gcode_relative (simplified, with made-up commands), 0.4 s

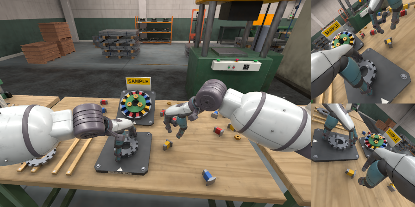R 718 -44 74, 0 0 -100, 64 77 0, 14, tips 21 34 153, 23 82 155, 8 55 93. L 662 161 40, 3 -3 -100, -96 27 -4, 116, tips 21 10 153, 29 -126 155, 5 -126 154. Base. Head 4 32. Camera 238 6 519, 85 6 -53, 7 -100 0

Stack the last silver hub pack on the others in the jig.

T1 G91 G1 X0.0 Y0.0 Z0.0 A0.0 B0.0 C0.0 S13.2
T2 G91 G1 X0.0 Y0.5 Z24.9 A0.0 B0.0 C0.0 S115.9
